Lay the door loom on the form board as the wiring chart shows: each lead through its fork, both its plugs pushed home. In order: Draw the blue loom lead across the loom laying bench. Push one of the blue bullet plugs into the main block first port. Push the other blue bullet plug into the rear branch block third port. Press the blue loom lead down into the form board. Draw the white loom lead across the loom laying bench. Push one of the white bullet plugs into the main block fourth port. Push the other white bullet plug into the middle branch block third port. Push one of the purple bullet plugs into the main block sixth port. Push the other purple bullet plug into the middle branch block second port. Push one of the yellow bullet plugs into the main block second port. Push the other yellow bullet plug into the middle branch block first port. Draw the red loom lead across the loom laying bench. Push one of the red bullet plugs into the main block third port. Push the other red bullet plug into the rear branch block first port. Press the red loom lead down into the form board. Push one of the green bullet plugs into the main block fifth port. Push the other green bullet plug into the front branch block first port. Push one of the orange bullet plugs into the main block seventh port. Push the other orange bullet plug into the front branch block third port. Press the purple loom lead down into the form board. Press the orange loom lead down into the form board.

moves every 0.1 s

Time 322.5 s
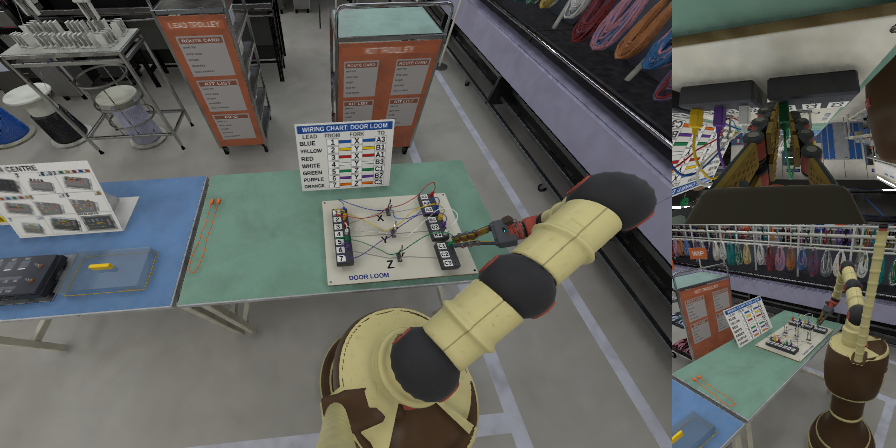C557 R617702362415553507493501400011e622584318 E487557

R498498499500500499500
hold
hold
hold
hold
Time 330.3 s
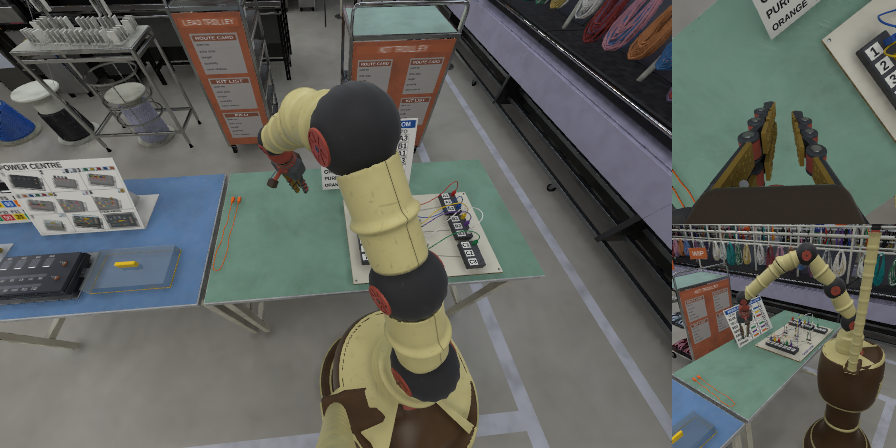C557 R470670404515596523585499448019e507544314 E487557

R443510514507487498500
R446513513507487498500
R448514512507488499500
R450515512507488499500
R452516512506489499500
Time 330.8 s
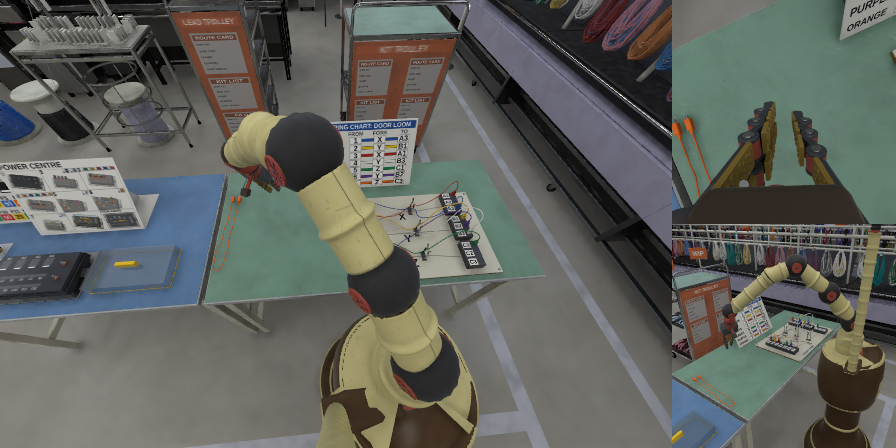C557 R439678412513592538595499470019e491555319 E487557

R455518511506490499500
R456518510506490500500
R458518510505490500500
R459518510505491501500
R461519510505491501500
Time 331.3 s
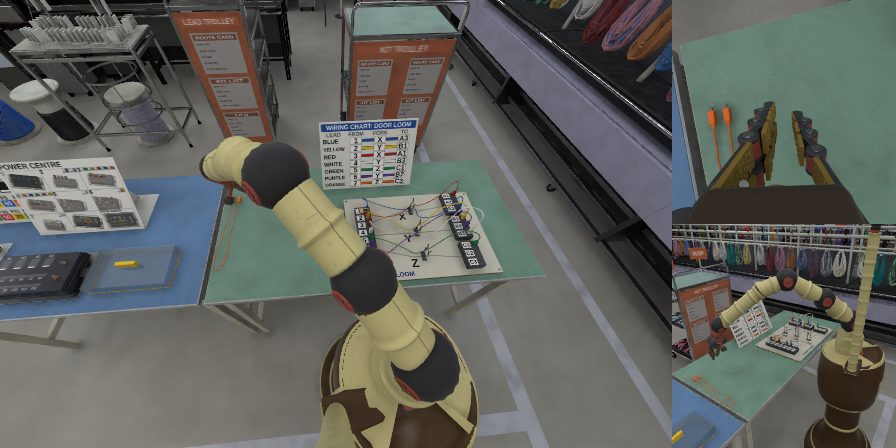C557 R416688417508588547599499486019e477570322 E487557

R462519509505491501500
R464518509505492500500
R466518509505493501500
R467518509505493501500
R470516508504493501500
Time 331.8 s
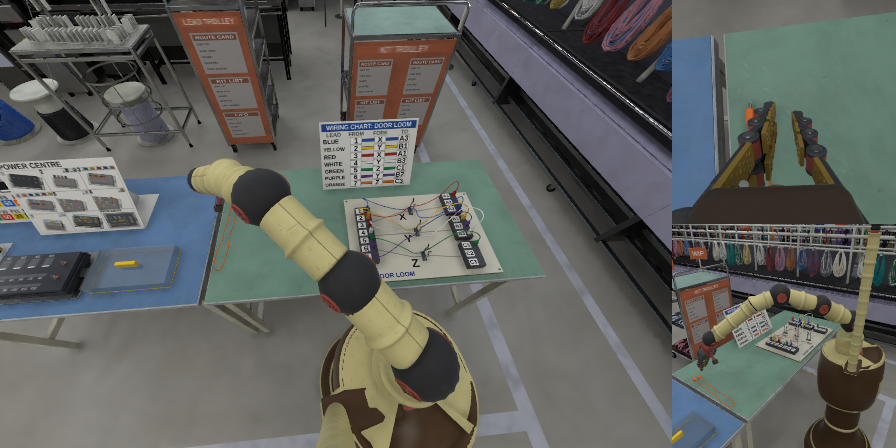C557 R397699422501584554600499499019e467586324 E487557

R477512506503494501500
R486507504
R495502503502498501500
R501499501501499501500
hold
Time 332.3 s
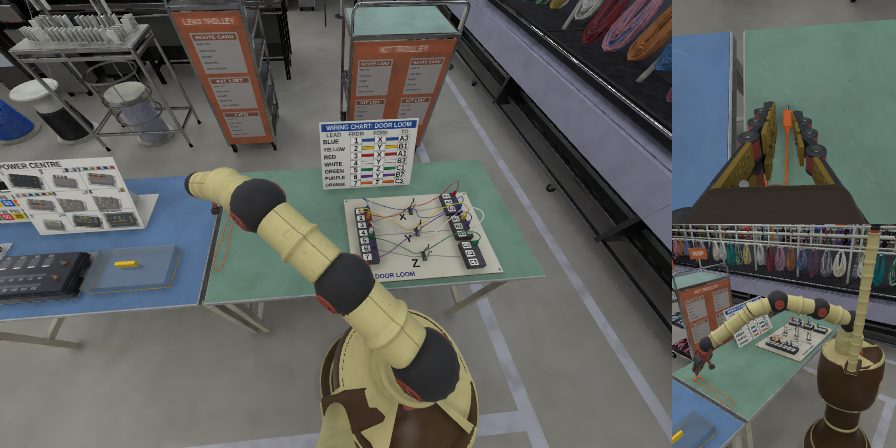C557 R391702424498583556600500504019e464594325 E487557

hold
hold
hold
R502497500
R504497500
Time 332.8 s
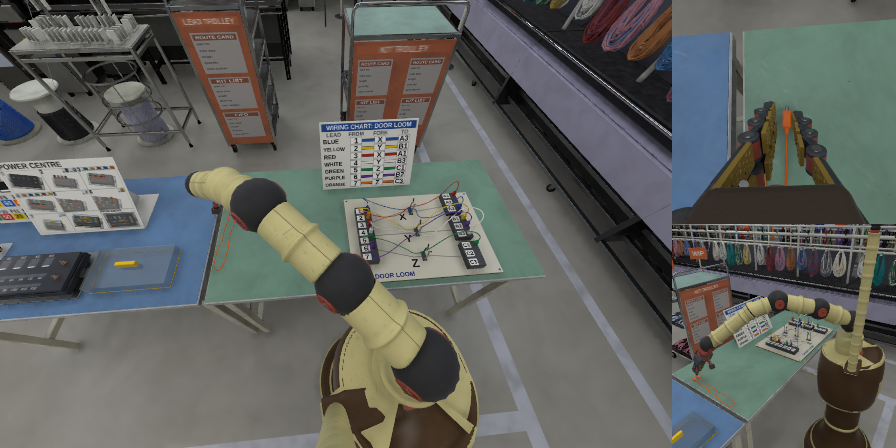C557 R391702424498583556600500504019e464594325 E487557

hold
hold
hold
R501504499500502500500
R502509499500504500500
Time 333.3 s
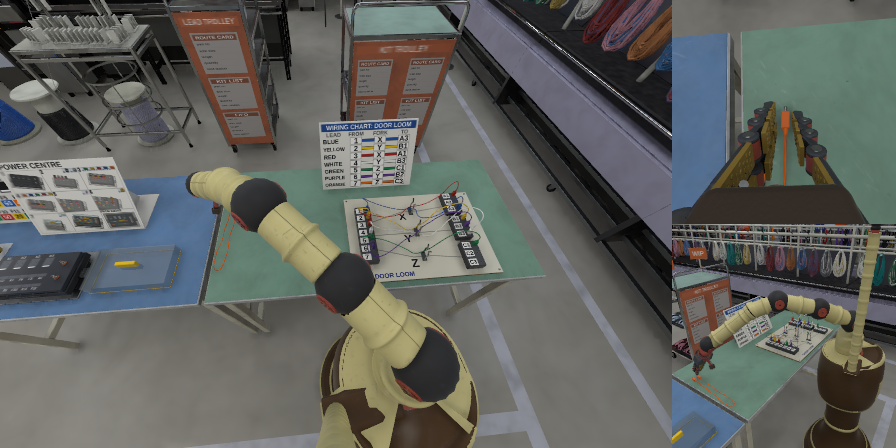C557 R391704424499583556600500502019e464594326 E487557

R503513499500504500500
R502509499500503500500
R503505499500502500500
hold
hold
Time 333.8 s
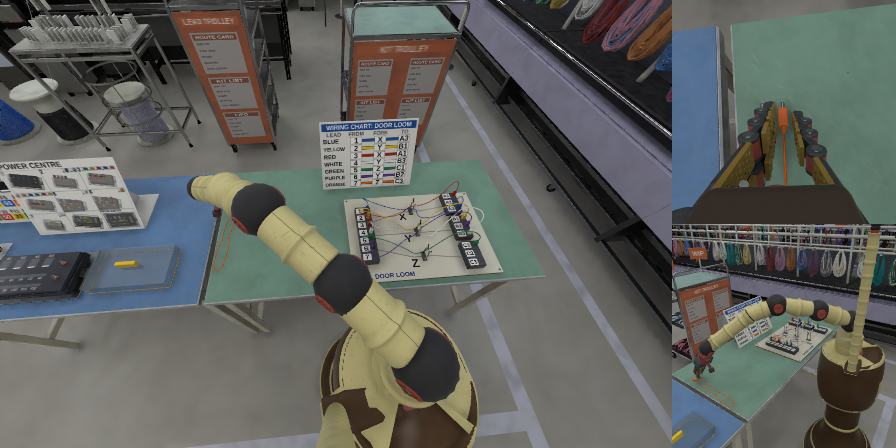C557 R392708424502583556600500498019e463599326 E487557

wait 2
R501498499
R501500498
R501502498501500501500
R502506498
R502508499
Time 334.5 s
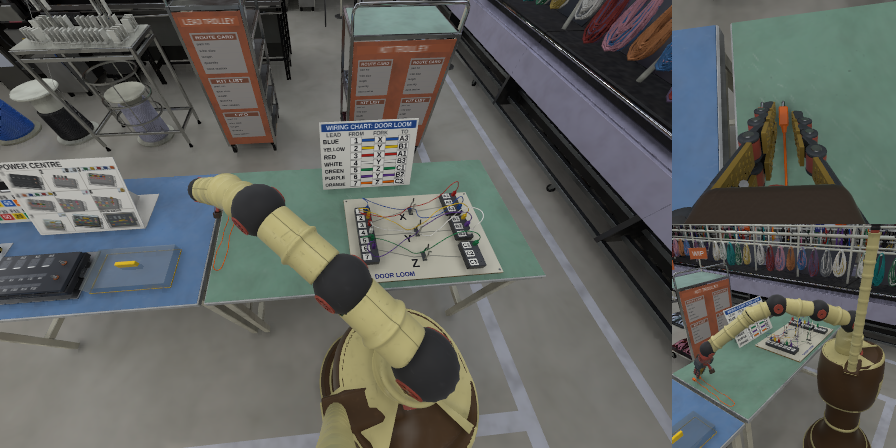C557 R392709424501583556600500498019e462599326 E487557

R502509499
R502508499
R502505499
R502502499
hold
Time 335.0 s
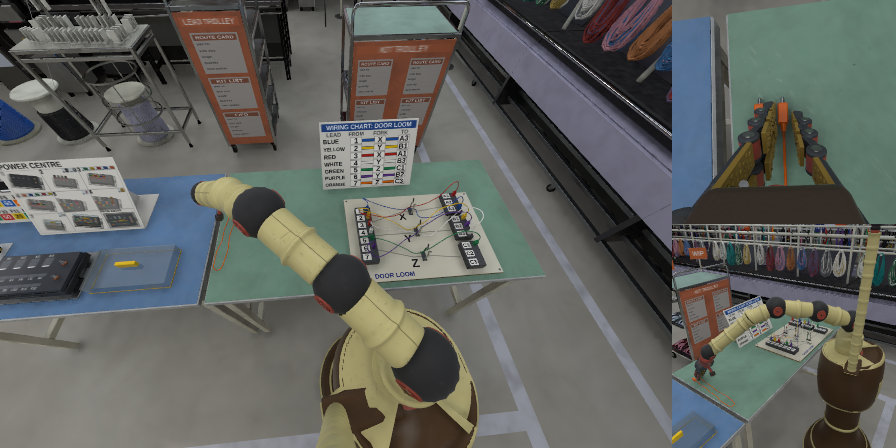C557 R392713424501583556600500498018e462602327 E487557

hold
R501500499500499500481
R500500500
hold
hold
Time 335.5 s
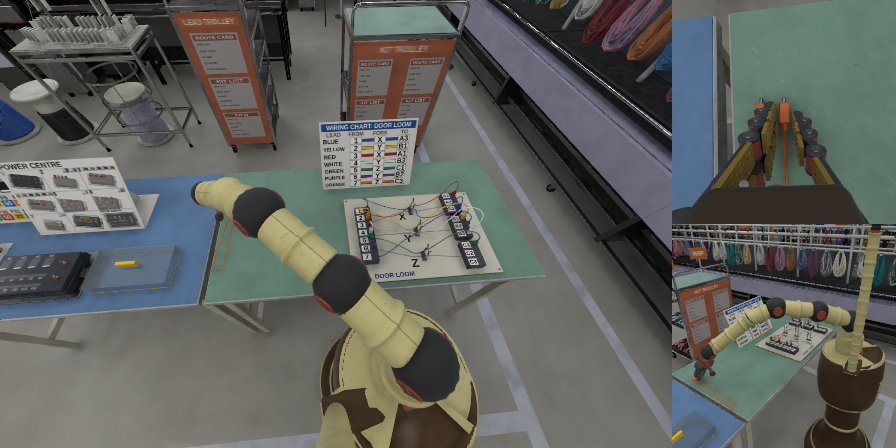C557 R391713425500583556600501499017e462602327 E487557

hold
hold
hold
hold
hold
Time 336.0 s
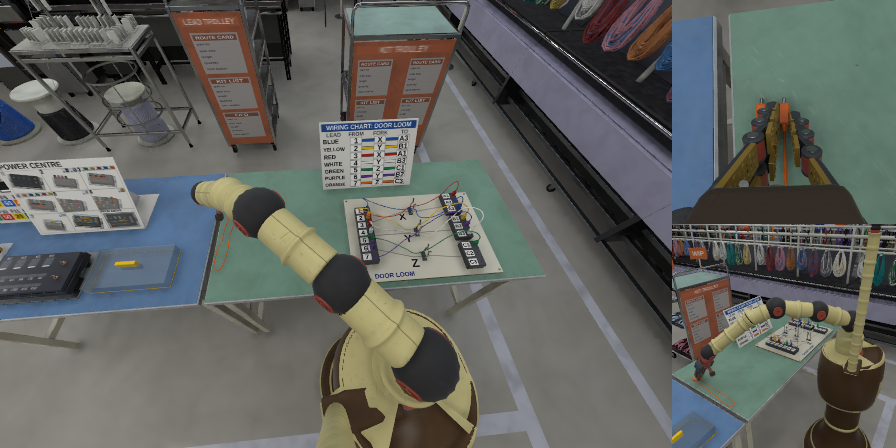C557 R391714425500583556600501499012e462602327 E487557

R502492499
R502482499
R502465499500500499500
R505454497499501499500
R516452491496504500500
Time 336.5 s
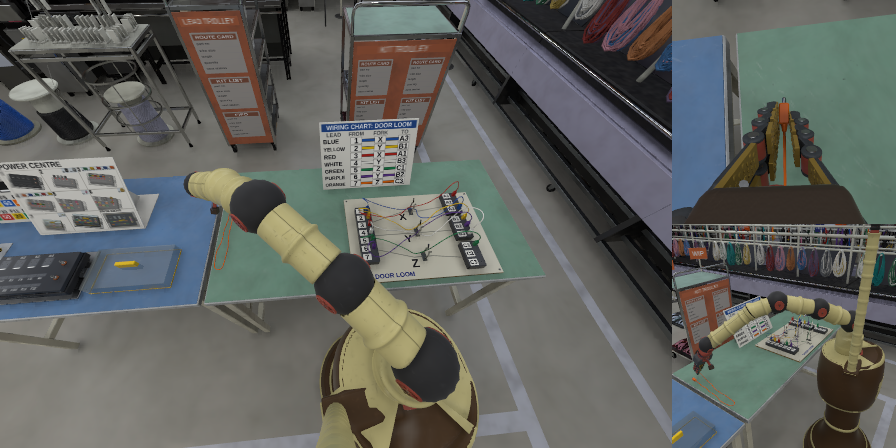C557 R392700424501583556600500498011e464595325 E487557

R529459486493507500500
R540467482490510500500
R547474479488512500500
R550480476487513501500
R552483475487514502500
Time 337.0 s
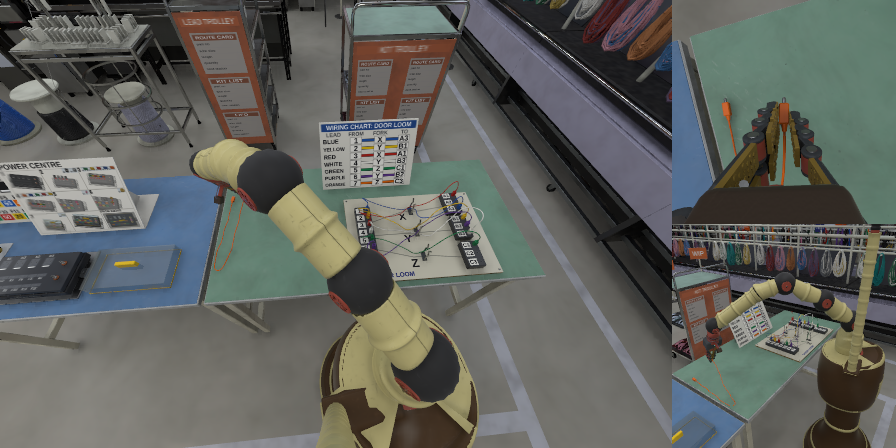C557 R413686414508592539598500480011e475574322 E487557

R553484474486514503500
R555485474486515503500
R557487473485515504500
R557489472485515505500
R558489472485515506500
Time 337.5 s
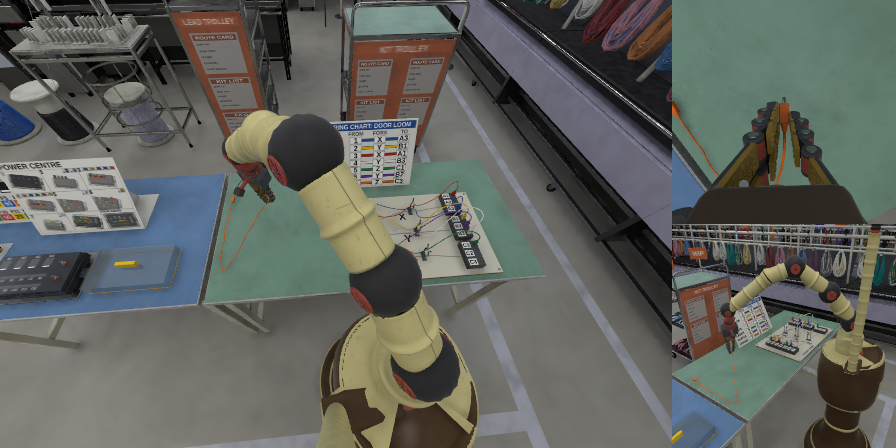C557 R440680400507599515590501455011e491557320 E487557

R559490472486516506500
R560490472486516508500
R559491471485517509500
R560491471485517510500
R560492471486517510500
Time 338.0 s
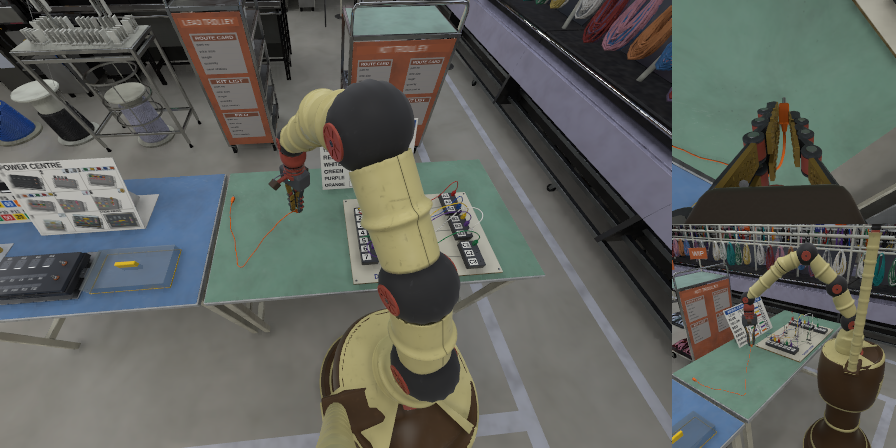C557 R469676385491599492573501431011e511544317 E487557

R560492472487517511500
R560493472488517512500
R560494472489518514500
R560494472489518515500
R559495472490518515500
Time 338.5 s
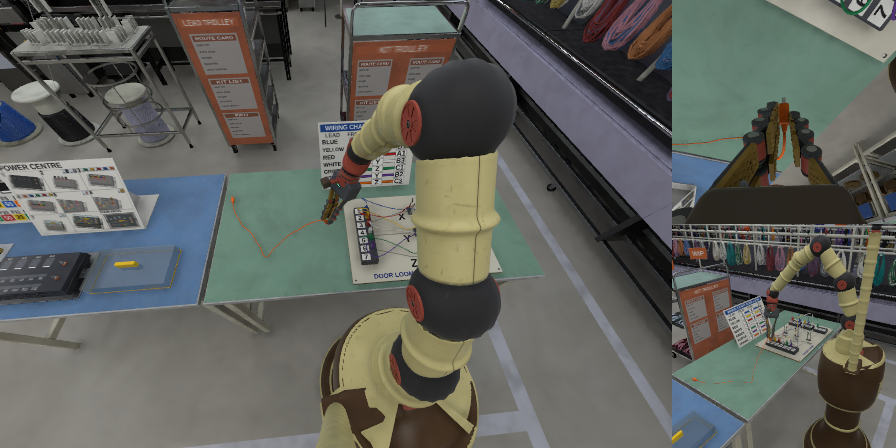C557 R495674372466592481551501414011e533537311 E487557

R558496473491518515500
R556499474492518516500
R554502475493518517500
R551506476495518517500
R549511477496517516500
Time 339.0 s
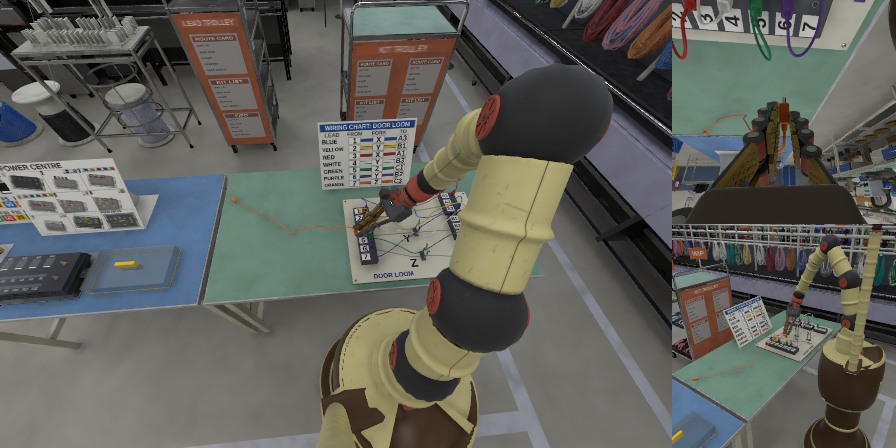C557 R525675358432572489516501401011e554537309 E487557

R547516478497517516500
R544521479498516516500
R535528483499513513500
R524534488500509508500
R511534493500505504500
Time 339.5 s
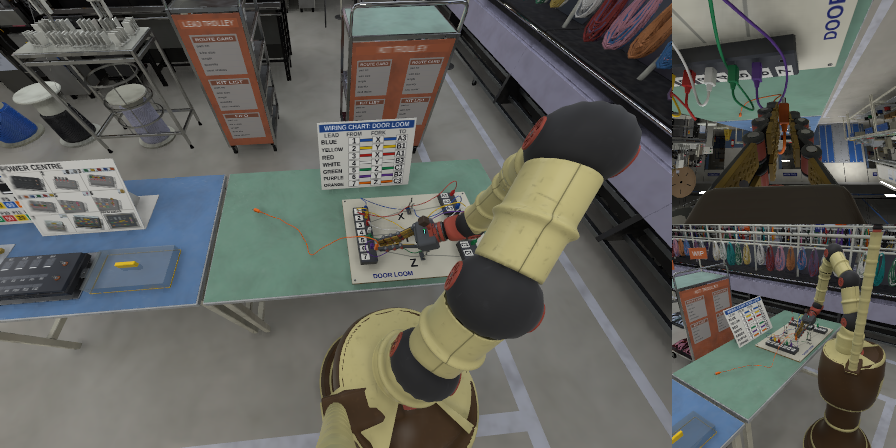C557 R542688350416554506493500400011e579551315 E487557

R502530497
R499520499
R499511498
R500503498
hold
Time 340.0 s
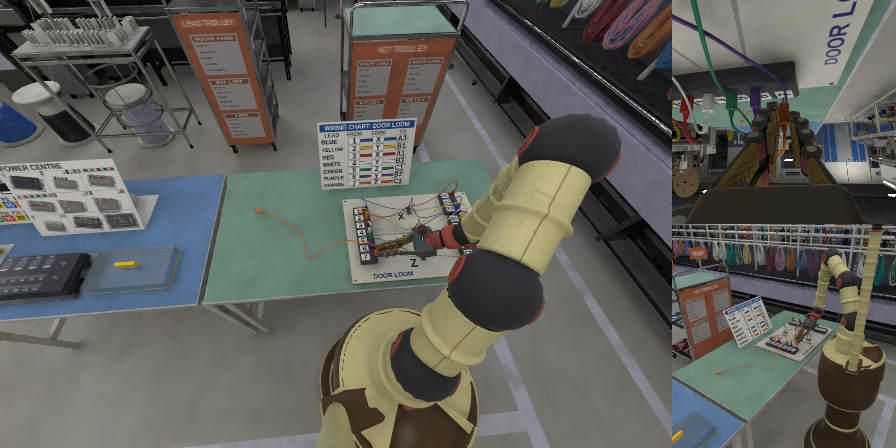C557 R542696350416554507492500400011e584558320 E487557

hold
R499499500
hold
hold
Re506496513
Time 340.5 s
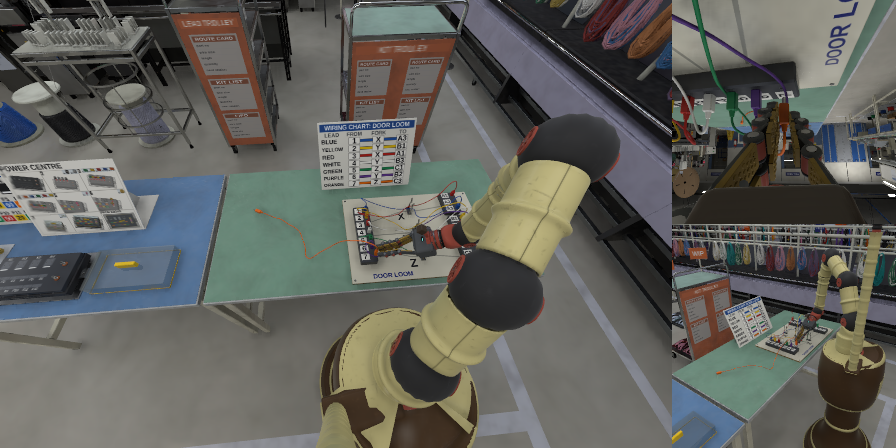C557 R542696350416554507492500400011e584558321 E487557

R497499498
hold
Re506496513
Re506496513
Re506496513
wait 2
R499499501500499500500
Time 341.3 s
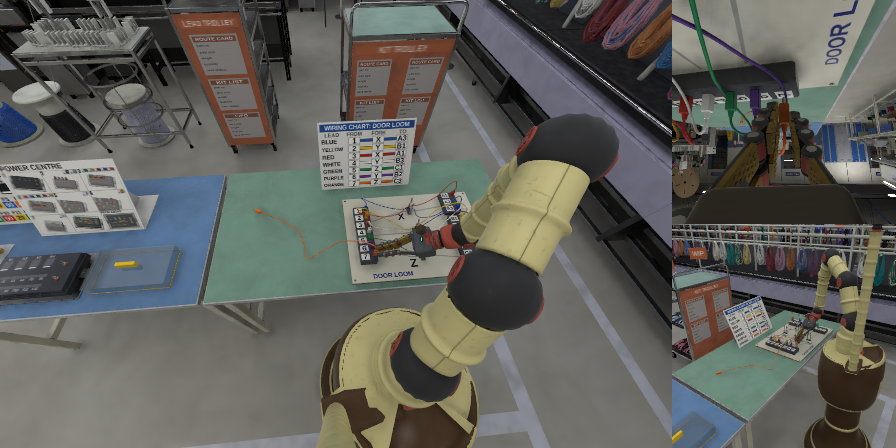C557 R542696350416554507492500400011e584558321 E487557

R499500503500498500500
R499503505500495500500
R499506505500494501500
R499507500500493501500
R500506494500494500500
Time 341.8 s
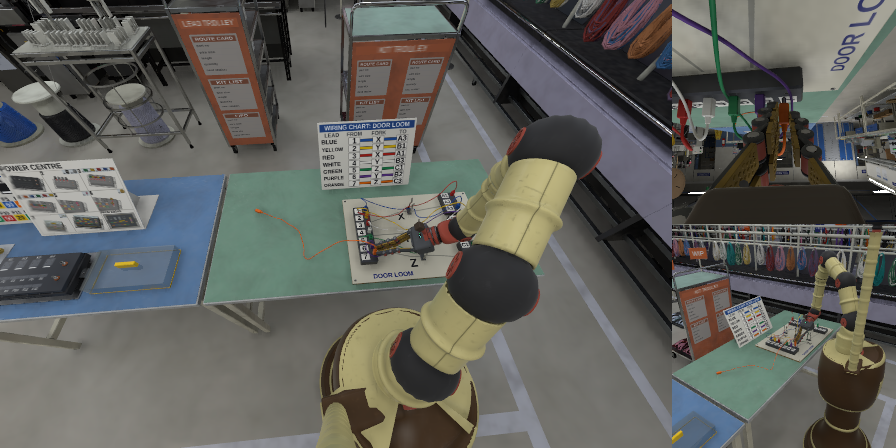C557 R542699352415553499501500400011e584562325 E487557

R500502487500495500500
R500500483500495500500
R500499481
R501499483500498499500
R501499489500498499500
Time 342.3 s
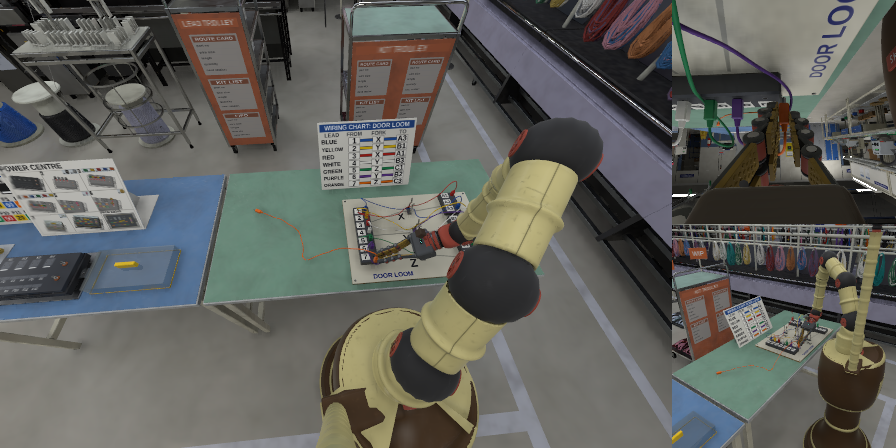C557 R542700345416554494507500400011e585562324 E487557

R499499497500497500500
R497498507
R497496514500498500500
R497494516
R496493514500500500500
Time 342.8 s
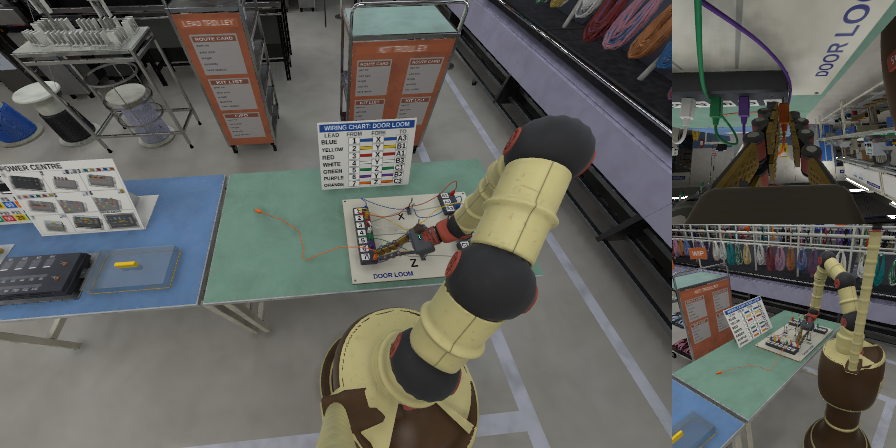C557 R542699349416554490511500401011e583563326 E487557

R497494509
R498495506
hold
hold
hold
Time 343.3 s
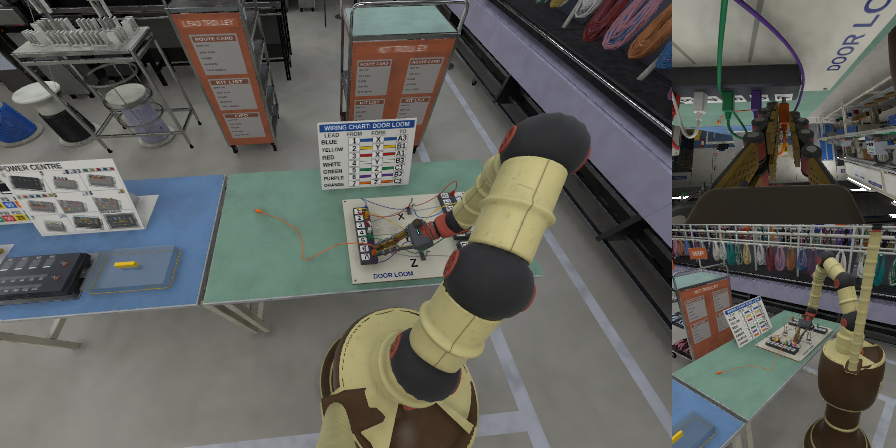C557 R541698352416554491510500401011e582562327 E487557

hold
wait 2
R500499499
R501502499
R502505498
R500506498
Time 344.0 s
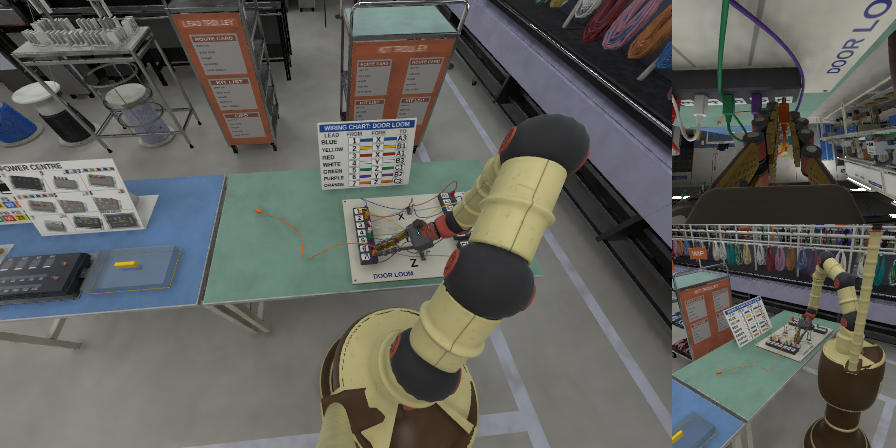C557 R541699352416554491510500401011e583563328 E487557

R497506498
R497505498
R497504498
R497503498
hold
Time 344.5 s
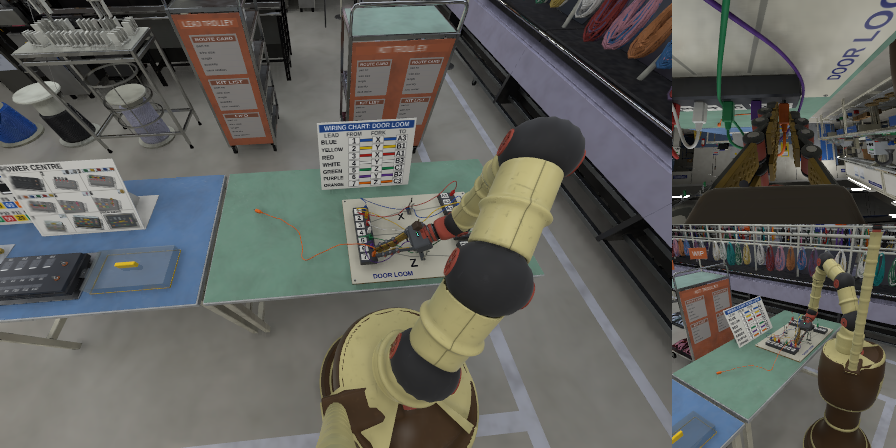C557 R541701352416553491510500401011e583565329 E487557

hold
R497503498
R496505498
R495506498
R495508498
R495508498
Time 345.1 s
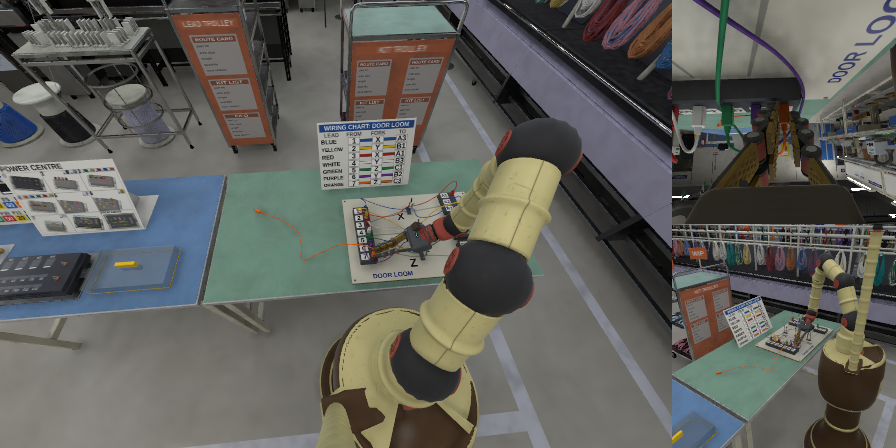C557 R540702352416553491511500401011e583566330 E487557

R496509498
R495511498
R499499499500500499500
R498498499
hold
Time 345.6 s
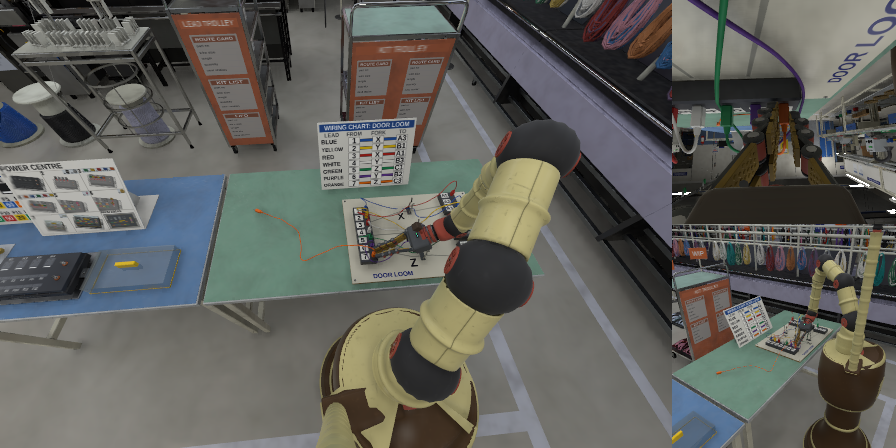C557 R541702352415552490511499401011e583567330 E487557

hold
hold
hold
R498499499500500499500
hold
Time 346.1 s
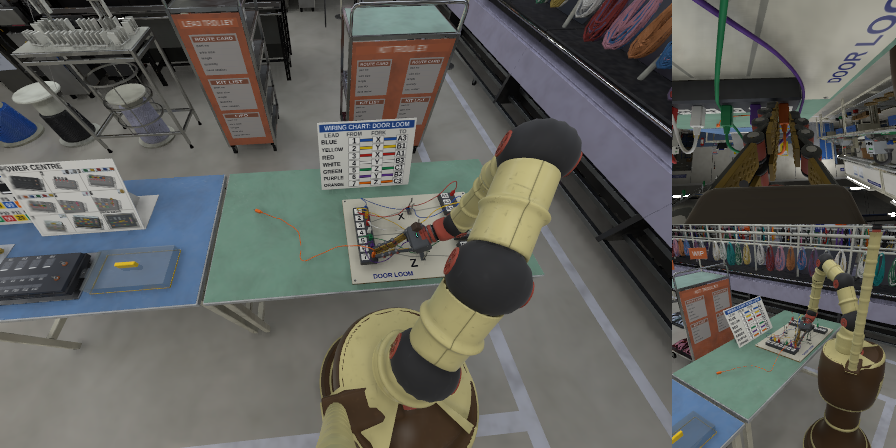C557 R541702352416553491511500401011e583566330 E487557

hold
R498500499500500500510
R498500499500500500507
hold
hold
hold
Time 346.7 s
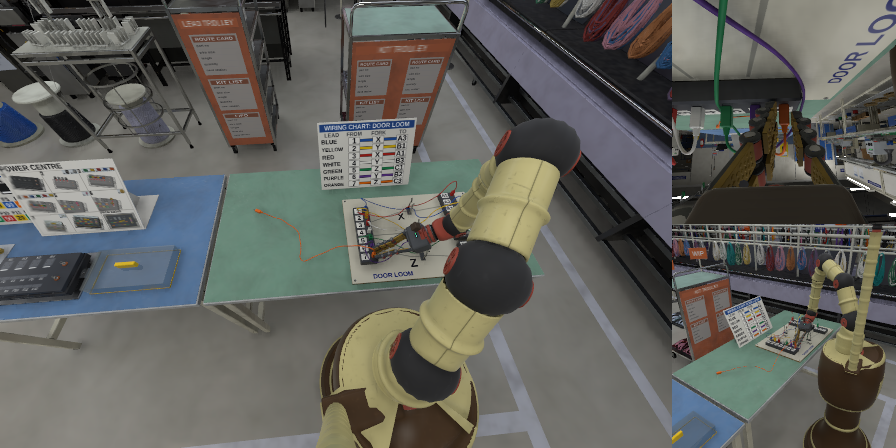C557 R540703352416553490511499401019e583566330 E487557

hold
R501498499
R506495499
R512489500501500499500
R515476501501498498500
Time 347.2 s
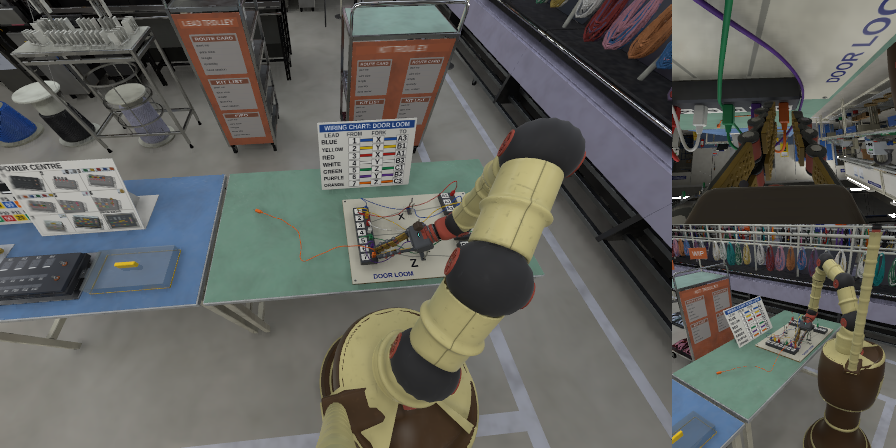C557 R543701352416554491511500401019e584565328 E487557

R512464502501495497500
R500456503502487493500
R486454505503479488500
R475459508505473484500
R470467510507471483500
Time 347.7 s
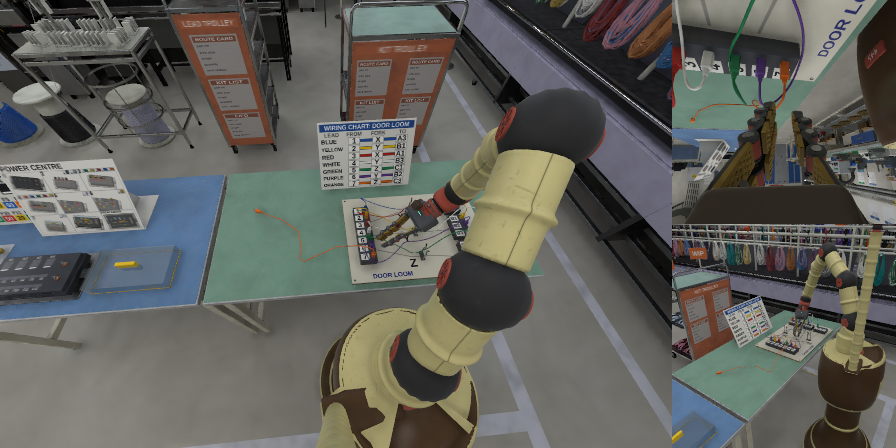C557 R541681355431567474536501407019e567547319 E487557

R464477513508471485500
R457483517509472487500
R449488521510474488500
R443490523511475490500
R440492524511476492500
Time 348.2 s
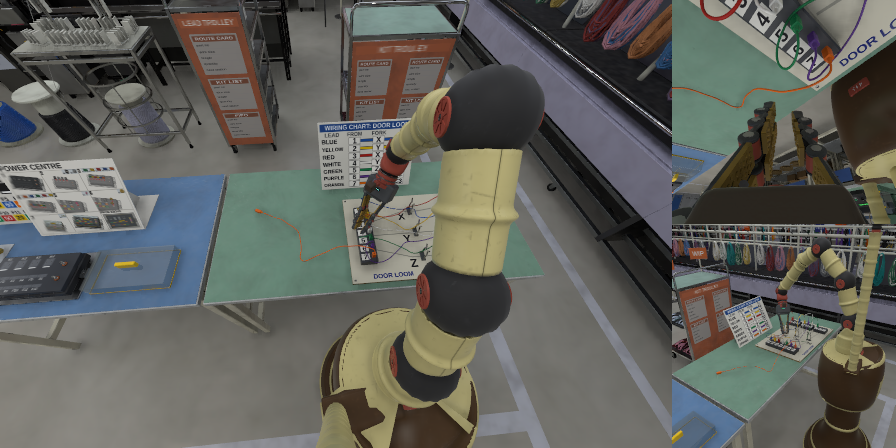C557 R519674364467586461576499435019e542540316 E487557

R439494524512477493500
R439495525514477494500
R440496525515475495500
R441499526517473496500
R442502525518471497500
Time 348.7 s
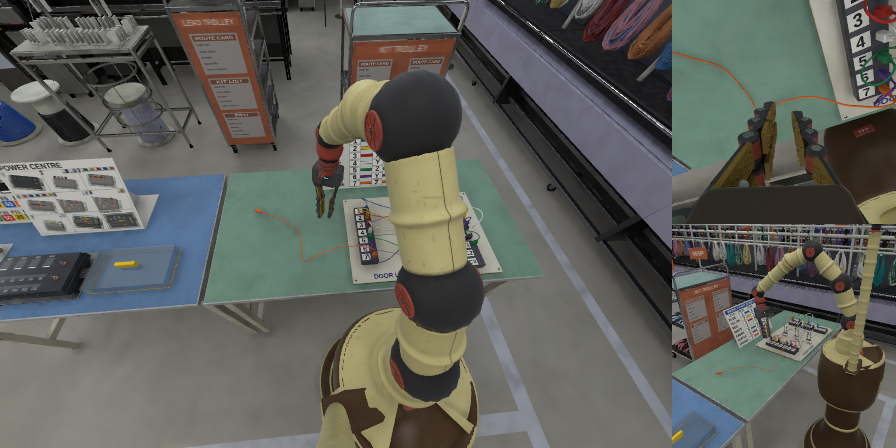C557 R489672378494596474597499475019e522542316 E487557

R444505524518471499500
R446508524518471501500
R449512524518472503500
R451515522518473504500
R454517521516474506500
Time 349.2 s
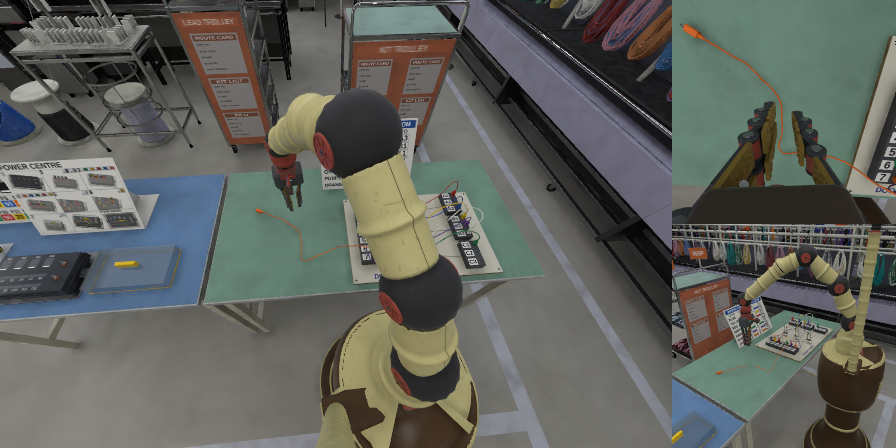C557 R461677391500600504597499525019e507547316 E487557

R456518520515474507500
R459519519514475508500
R461520518514476509500
R464521517512477510500
R466521517511477511500
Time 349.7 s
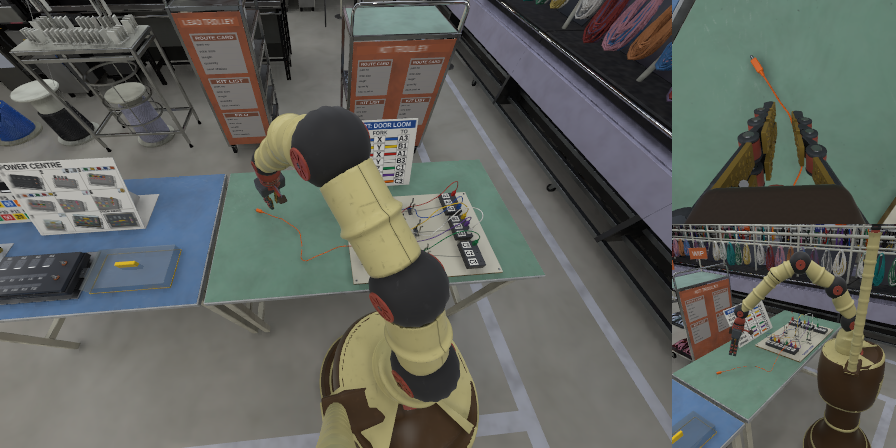C557 R438688401481595523577499564019e499554319 E487557

R468523515509478511500
R471522515509480511500
R473521514508481510500
R476520513507482510500
R481516510505486509500
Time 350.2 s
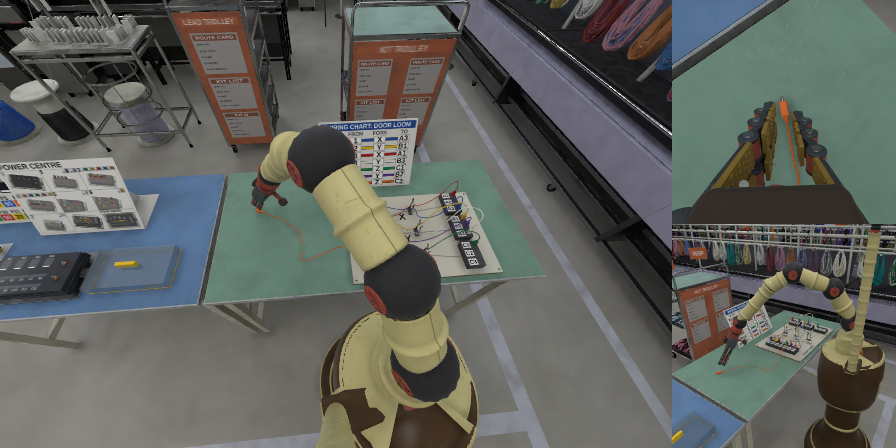C557 R421699408457587525549499587019e496568327 E487557

R488511507503490507500
R496504504502495505500
hold
R504499501500500501500
hold
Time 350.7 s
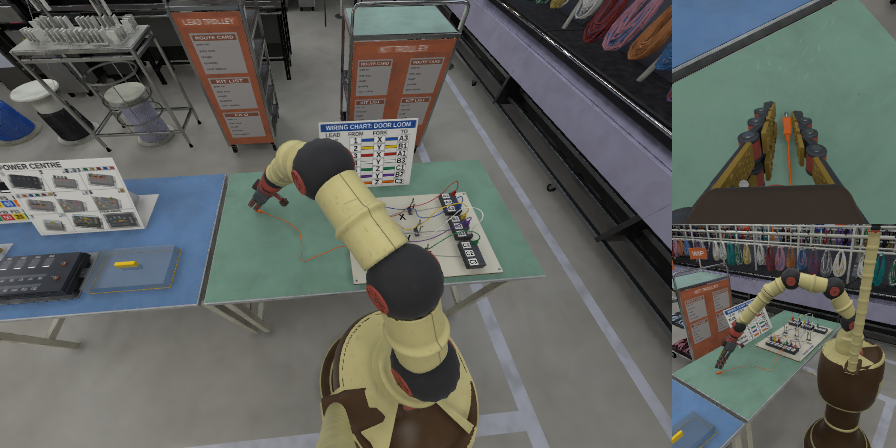C557 R417703410450583523541499591019e496574329 E487557

hold
R502499499
hold
hold
R504498498
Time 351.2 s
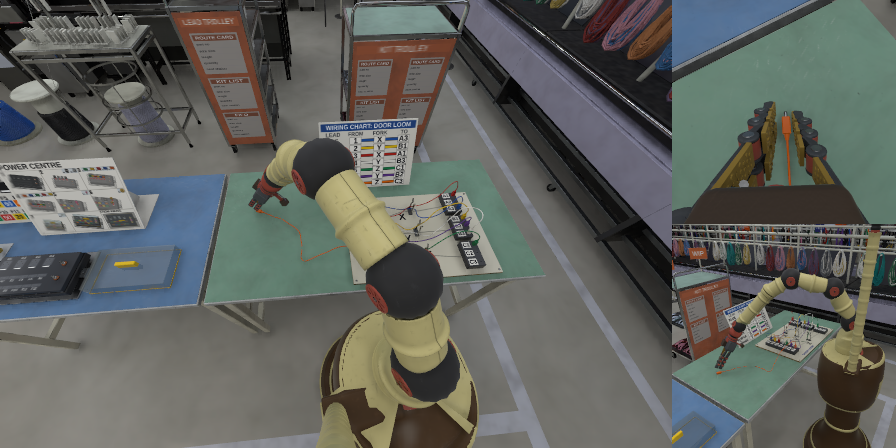C557 R418703411450583523541500591019e496574329 E487557

R505498498
hold
hold
hold
R502502499500499501500
R504508499
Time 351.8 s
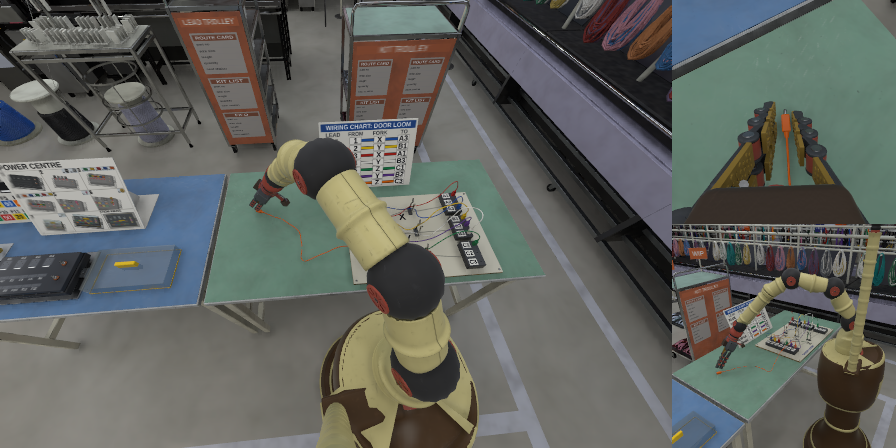C557 R418703410449583523540500591019e497574329 E487557

R506516499500498501500
R504520499
R503519499
R502514499
R502507499
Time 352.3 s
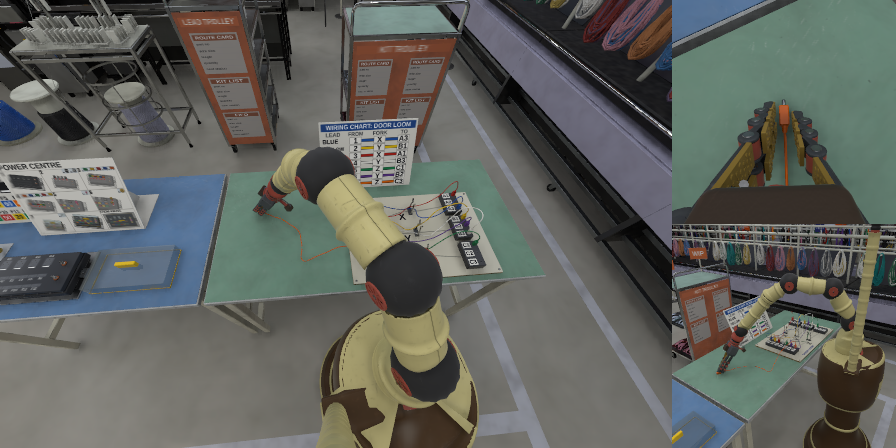C557 R420713410448583522539500592019e497581332 E487557

R502502499
hold
hold
R501500499
R501502499
R501503499
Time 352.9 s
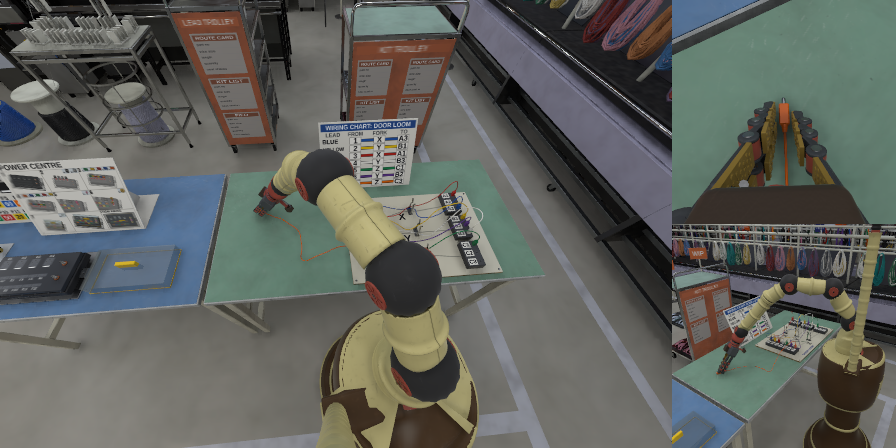C557 R420714411448583522539500592019e496582332 E487557

R501498499
hold
hold
hold
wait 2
R502499499500500500481
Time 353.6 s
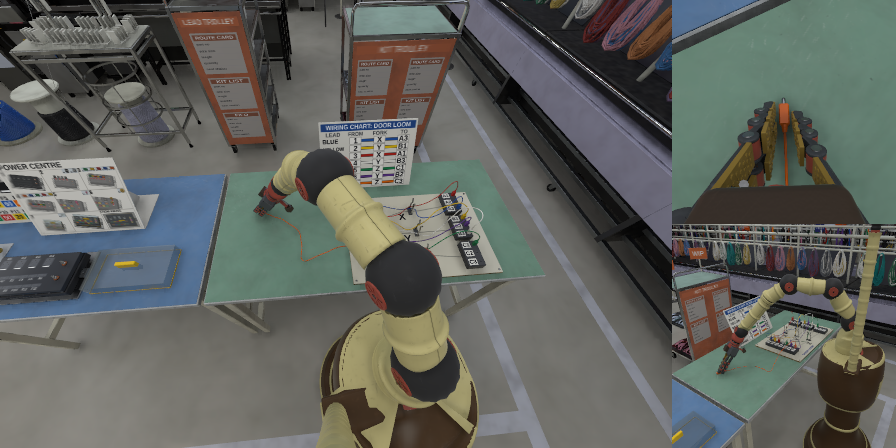C557 R420713410448583522539500592019e496582332 E487557

R502500499
hold
hold
hold
hold
